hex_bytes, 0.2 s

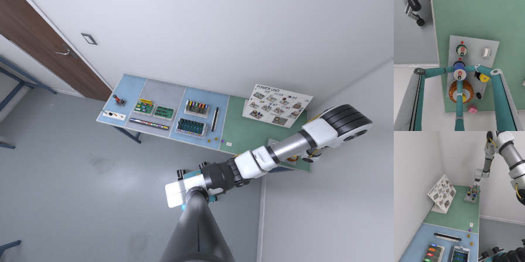R 649 1001 201, 3 100 3, 70 -4 71, 28, tips 0 -19 198, 17 11 198, -18 12 198. Base. Camera 1927, 0 93 36, 100 0 0

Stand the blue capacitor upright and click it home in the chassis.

8007FB837800800800EC2800800800800800800800800800800800800
